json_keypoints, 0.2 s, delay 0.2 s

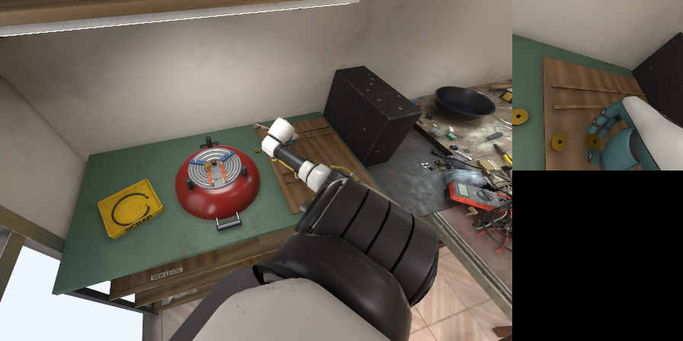R 372 -662 52, 0 -1 -100, 27 -96 1, 17, tips 15 30 125, 24 62 126, 6 63 125, -10 42 56, -22 41 52. Base. Head -51 51. Camera 39 -66 732, 40 -49 -78, -78 -63 0
{"arm": {"points": [372.3, -660.7, 171.9, 367.3, -643.7, 51.8, 377.4, -679.4, 52.1], "thumb": [14.7, 30.3, 124.6], "index": [24.3, 61.5, 125.6], "middle": [6.3, 63.2, 125.3], "ring": [-10.4, 42.2, 56.2], "little": [-21.7, 41.4, 51.5]}, "base": [0.0, 0.0, 0.000], "head": [-0.890, 0.888]}

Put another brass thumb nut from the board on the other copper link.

{"arm": {"points": [382.5, -631.6, 199.0, 376.3, -623.0, 78.9, 388.6, -641.3, 79.0], "thumb": [16.7, 40.8, 121.6], "index": [23.4, 56.9, 124.0], "middle": [6.3, 57.8, 123.3], "ring": [-10.5, 42.8, 55.5], "little": [-21.7, 42.4, 50.5]}, "base": [-0.1, 0.0, 0.000]}
